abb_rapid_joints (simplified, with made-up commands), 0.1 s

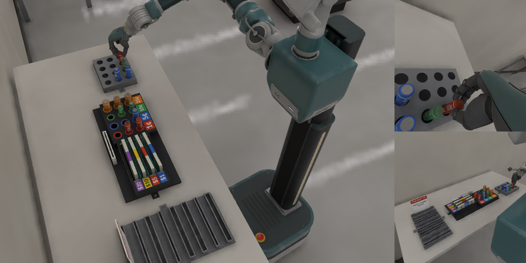R joints 45 102 -67 91 -116 43 -121, 399 -654 83, 0 -1 -100, 65 -76 1, 11, tips 15 33 124, 25 59 125, 6 59 125, -10 40 61, -21 39 55. Torso joints 703. Base. Camera 784 588 1179, -32 -52 -79, -86 51 1
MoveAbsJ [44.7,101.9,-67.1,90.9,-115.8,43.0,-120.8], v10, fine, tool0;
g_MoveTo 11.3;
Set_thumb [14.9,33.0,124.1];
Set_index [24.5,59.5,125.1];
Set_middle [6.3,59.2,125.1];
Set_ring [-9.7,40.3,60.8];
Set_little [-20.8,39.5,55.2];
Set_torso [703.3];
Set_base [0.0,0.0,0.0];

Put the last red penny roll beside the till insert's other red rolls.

MoveAbsJ [48.9,103.3,-66.3,92.0,-113.5,47.2,-124.3], v200, fine, tool0;
g_MoveTo 0.0;
Set_thumb [16.0,47.3,119.4];
Set_index [22.9,51.9,122.4];
Set_middle [6.0,52.3,122.2];
Set_ring [-9.8,40.4,58.6];
Set_little [-20.8,39.7,53.7];
Set_base [-0.1,-0.2,0.0];
